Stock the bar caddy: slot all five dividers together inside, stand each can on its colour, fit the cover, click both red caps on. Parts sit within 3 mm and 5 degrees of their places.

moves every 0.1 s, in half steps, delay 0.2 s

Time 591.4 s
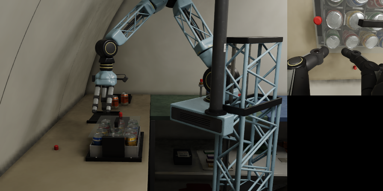C512 R455590582496600493496493400029t500473676i530624657m500525678r470620661e537455638

R406538440501500510500
R409544443500500508500e417556466
R411548442501500507500e419560464
R411550444501500510500
R413550444501500510500
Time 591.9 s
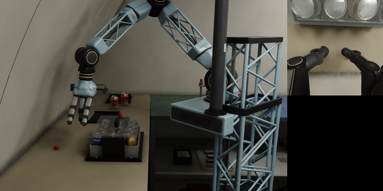C512 R431599567491599494496494400029t500473676i530624657m500525678r470625657e515467630

R415548446501500510500
R425542453
R444532465501500507500
R469518480
R487506493
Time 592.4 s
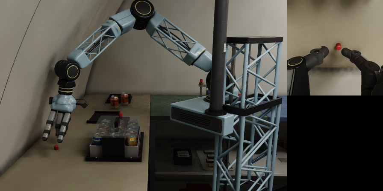C512 R410611553486599496496495400029t500473676i530625657m500525678r470625657e497483619

hold
hold
hold
R500506500500498497500
R500516503499500493500
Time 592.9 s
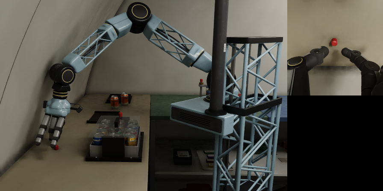C512 R406614551484599496496495400029t500473676i530625657m500525678r470625657e495486616

R500532503500500489500
R500542503499500487500t500501500m500499500
R499538499499500490500t500504500m500496500
R500528500499500493500
R500512500500500497500t500504500m500496500
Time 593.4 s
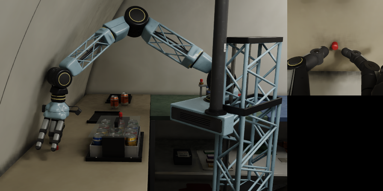C512 R406619551491599496497495400029t500473676i530625657m500525678r470625657e491491616

Rt500504500m500496500
Rt500504500m500496500
Rt500504500m500496500
Rt500504500m500496500
Rt500501500m500499499
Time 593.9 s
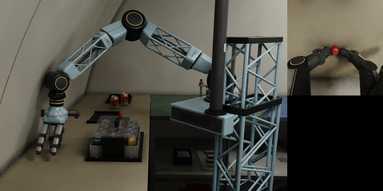C512 R406623551494600495496495400017t500478675i530625657m500519678r470625657e489495616

Rt500502499i500497502m500494498r500498501
Rt500505498i500494505m500490496r500494505
Rt500506498i500492506m500489496r500493506
R504492499t500507497i500492506m500489496r500492506
R510478496500500503500i500492506r500492506e511484506
